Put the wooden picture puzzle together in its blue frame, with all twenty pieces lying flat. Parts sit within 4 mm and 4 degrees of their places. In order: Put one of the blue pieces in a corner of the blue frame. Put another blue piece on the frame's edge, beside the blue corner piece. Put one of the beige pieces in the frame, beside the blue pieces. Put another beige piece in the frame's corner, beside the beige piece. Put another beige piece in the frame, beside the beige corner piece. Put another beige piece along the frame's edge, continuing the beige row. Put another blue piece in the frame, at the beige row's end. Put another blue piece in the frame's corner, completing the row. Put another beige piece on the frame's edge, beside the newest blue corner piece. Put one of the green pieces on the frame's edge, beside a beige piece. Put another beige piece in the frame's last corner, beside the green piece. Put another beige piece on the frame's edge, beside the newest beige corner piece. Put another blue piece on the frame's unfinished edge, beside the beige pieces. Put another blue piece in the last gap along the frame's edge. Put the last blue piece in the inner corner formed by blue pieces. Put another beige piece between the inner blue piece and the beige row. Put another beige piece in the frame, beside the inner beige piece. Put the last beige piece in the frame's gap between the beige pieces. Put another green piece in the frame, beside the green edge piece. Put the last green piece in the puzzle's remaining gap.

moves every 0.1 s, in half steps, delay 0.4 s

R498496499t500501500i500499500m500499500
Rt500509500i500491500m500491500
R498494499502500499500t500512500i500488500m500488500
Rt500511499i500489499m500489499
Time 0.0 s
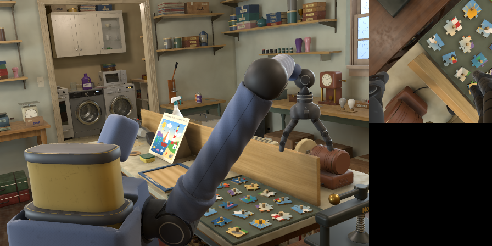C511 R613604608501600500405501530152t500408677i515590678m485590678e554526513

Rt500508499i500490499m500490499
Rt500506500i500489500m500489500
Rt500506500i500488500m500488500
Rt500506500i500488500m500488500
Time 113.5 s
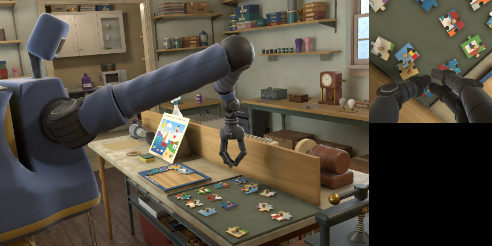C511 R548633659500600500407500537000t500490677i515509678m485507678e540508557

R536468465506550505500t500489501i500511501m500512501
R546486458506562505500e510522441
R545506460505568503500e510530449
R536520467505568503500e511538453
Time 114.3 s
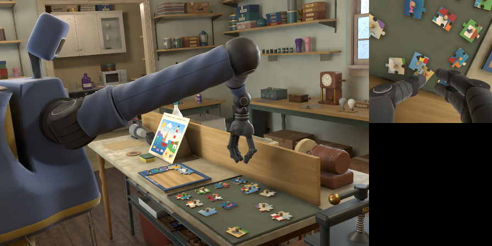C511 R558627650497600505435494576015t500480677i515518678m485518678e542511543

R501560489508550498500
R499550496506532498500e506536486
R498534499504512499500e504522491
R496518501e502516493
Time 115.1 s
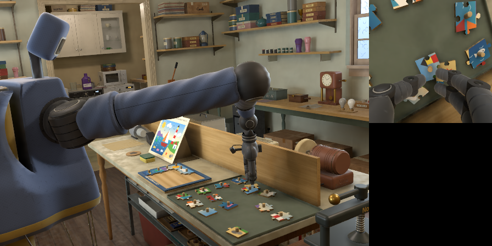C511 R565648643504599513509486599016t500480677i515519678m485519678e545528530

hold
R496506501
R494514500498502501500
R496518501
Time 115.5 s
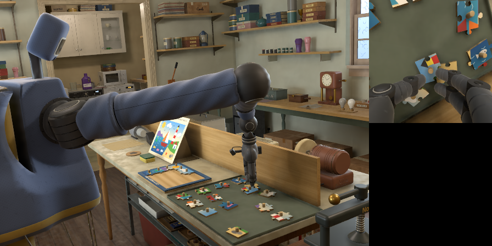C511 R565649643504599514508485599016t500480677i515519678m485519678e545529529

R499516502500500500500
R497514503
R497512503
R499508502
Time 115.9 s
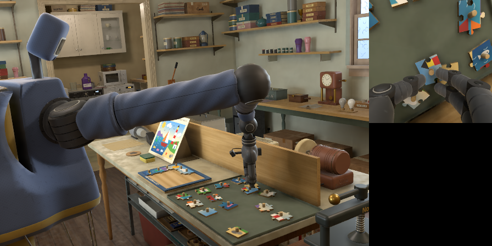C511 R564651643504599514508486599016t500480677i515519678m485519678e546530530

R498504501t500504500i500496500m500495500
Rt500505500i500495500m500494500
Rt500505500i500495500
Rt500505500i500495500m500493499
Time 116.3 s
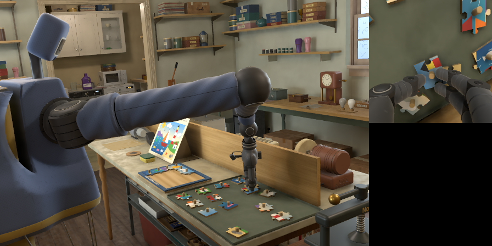C511 R564655643504599514508486599016t500480677i515519678m485519678e546532531

Rt500505500i500500499m500493499
Rt500505500i500501500m500496499
Rt500502499i500497499m500495498
Rt500504498i500494499m500493497
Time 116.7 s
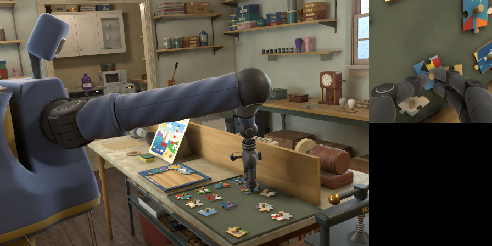C511 R564656643504599514508486599009t500484677i515515678m485516679e546532531

Ri500494498
R498496501t500505498i500494498m500492497
R498490499
R498480499
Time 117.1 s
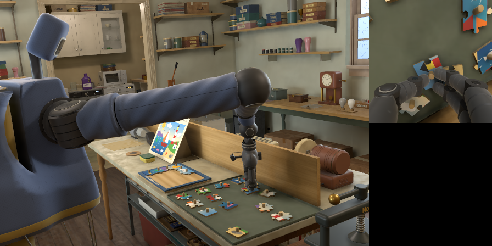C511 R564656643504599514508486599005t500487677i515515678m485515680e546532531

R496472501t500503499i500495499m500499500
R496472501t500502499i500496499m500501500
R496474501e498488501
R498480501
